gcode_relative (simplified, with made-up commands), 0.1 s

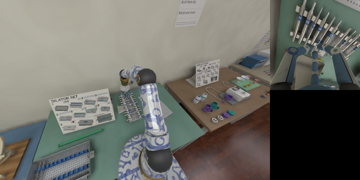R 610 3 110, 0 2 -100, -100 4 1, 14, tips 0 -15 146, 13 8 147, -13 7 147. Base. Camera 18 123 768, 67 -25 -70, -34 -94 0

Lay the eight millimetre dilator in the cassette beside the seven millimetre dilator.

G91 G1 X6.7 Y-4.5 Z-8.5 A-0.1 B0.2 C0.5 S14.6
